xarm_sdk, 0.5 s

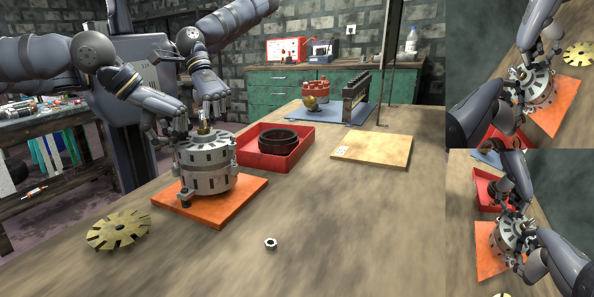R 501 -109 144, 0 0 -100, 44 90 0, 0, tips 17 36 106, 24 56 108, 6 44 69, -10 40 61, -21 39 55. L 461 17 144, -1 0 -100, -98 21 1, 0, tips 16 -38 105, 26 -53 107, 6 -44 68, -10 -40 60, -21 -40 55. Camera 1002 -344 345, -75 55 -37, 62 78 -9
right.set_servo_cartesian([500.9, -108.7, 144.1, -179.9, 0.1, 154.2])
right.set_gripper_position(0)
right.move_thumb(17.4, 36.0, 106.0)
right.move_index(24.4, 55.6, 108.4)
right.move_middle(6.3, 43.6, 68.8)
right.move_ring(-9.7, 40.2, 60.6)
right.move_little(-21.0, 39.4, 55.1)
left.set_servo_cartesian([460.8, 16.8, 143.9, 179.5, 0.1, -102.3])
left.set_gripper_position(0)
left.move_thumb(16.4, -37.7, 105.3)
left.move_index(26.1, -53.2, 107.1)
left.move_middle(6.4, -43.6, 68.4)
left.move_ring(-9.6, -40.1, 60.3)
left.move_little(-21.0, -39.6, 54.9)

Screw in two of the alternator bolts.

right.set_servo_cartesian([497.7, -110.0, 143.3, -180.0, -0.1, 110.1])
right.move_thumb(19.7, 46.2, 100.0)
right.move_index(21.1, 45.2, 101.9)
right.move_middle(6.3, 43.7, 63.3)
right.move_ring(-9.7, 40.7, 57.6)
right.move_little(-21.2, 40.5, 52.1)
left.set_servo_cartesian([462.3, 15.2, 143.6, 179.6, -0.4, -146.0])
left.move_thumb(18.6, -48.5, 99.9)
left.move_index(20.8, -42.7, 102.0)
left.move_middle(6.5, -43.7, 63.5)
left.move_ring(-9.5, -41.0, 57.0)
left.move_little(-21.1, -40.6, 52.2)
